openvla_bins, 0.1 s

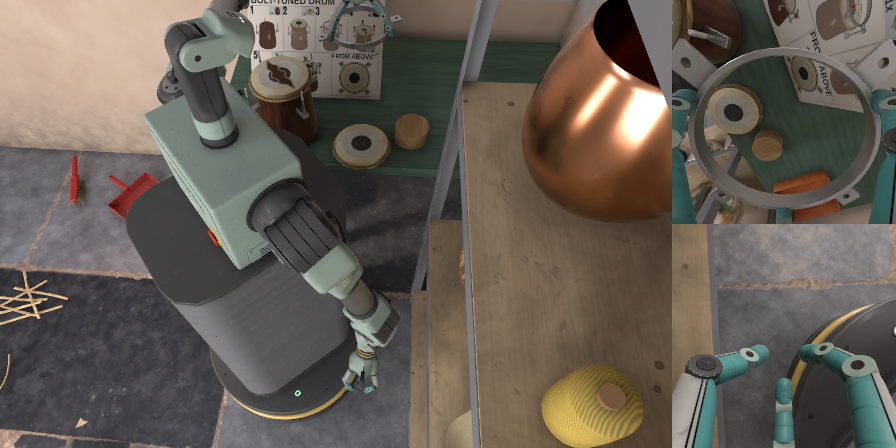R 76 503 1459, -8 82 56, -78 -41 48, 36, tips 0 -26 146, 22 13 147, -22 13 147. L 63 -538 1264, 5 54 84, -5 -84 54, 142, tips 0 90 141, 78 -46 141, -80 -46 139. Base. Camera 1839, -4 -53 -85

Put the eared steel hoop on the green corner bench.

128 128 128 128 128 128 64 128 128 128 128 128 128 128 128 128 128 128 128 128 128 128 255 128 128 128 128 128 128 128 128 128 138 133 117
